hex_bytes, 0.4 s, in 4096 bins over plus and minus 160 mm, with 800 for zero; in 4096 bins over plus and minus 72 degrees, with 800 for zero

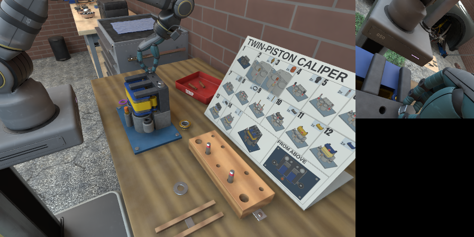R -101 276 631, 0 100 0, -100 0 6, 11, tips 14 27 105, 20 49 105, 4 51 104. Base. Camera 457, -2 62 79, 100 3 0

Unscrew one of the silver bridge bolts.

7FB7FF802800800800A347F47767FA80589880580788C7FF800800800
